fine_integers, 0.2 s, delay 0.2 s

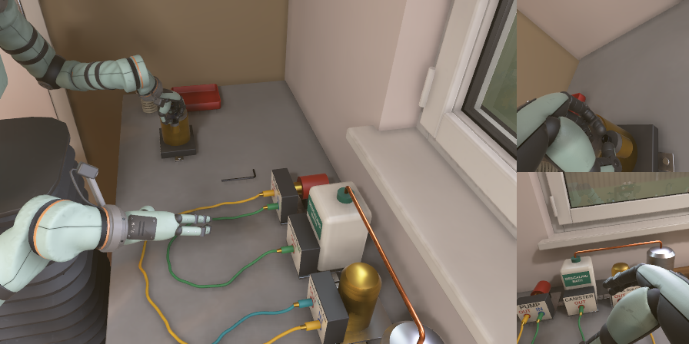R 383 -240 245, 36 70 -62, 89 -45 2, 81, tips 13 -10 103, 18 89 104, 3 90 105. L 389 268 112, 0 -2 -100, -72 -69 1, 5, tips 14 -27 90, 15 -52 92, 6 -36 62. Base. Camera 404 -759 751, 16 76 -63, 98 -21 1
38251,-24036,24496,-21046,-13143,-10415,8060,1260,-1034,10330,1784,8897,10428,338,8961,10529,38910,26826,11170,28785,-12224,101,509,1416,-2663,9030,1510,-5232,9202,567,-3633,6182,0,0,0

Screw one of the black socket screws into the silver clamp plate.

38265,-24163,24460,-21041,-13148,-10426,8060,1258,-1031,10331,1784,8896,10429,337,8961,10529,38743,26629,11109,30392,-7904,-86,0,1420,-3182,9030,1506,-4632,9159,566,-3616,6131,-15,-14,0
